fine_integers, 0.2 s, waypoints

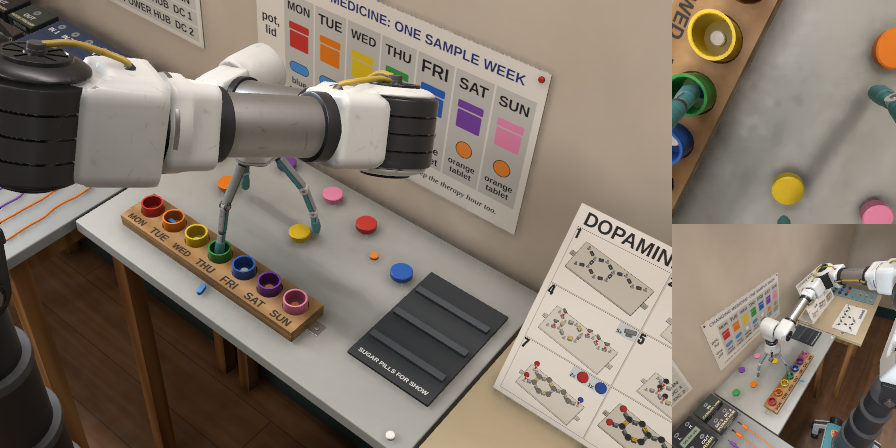R 496 -97 834, 0 0 -100, 99 -17 0, 175, tips 0 -97 200, 84 48 199, -83 48 199. Base. Camera -352 -718 1805, 64 36 -68, 51 -86 2
49578,-9661,83371,-24000,-20206,29,17490,0,-9657,19979,8368,4813,19943,-8346,4804,19937,0,0,0

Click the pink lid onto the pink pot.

49460,-9813,83752,-24016,-20230,-1,17490,0,-9631,19927,8281,4755,19949,-8259,4736,19942,-3,-6,0
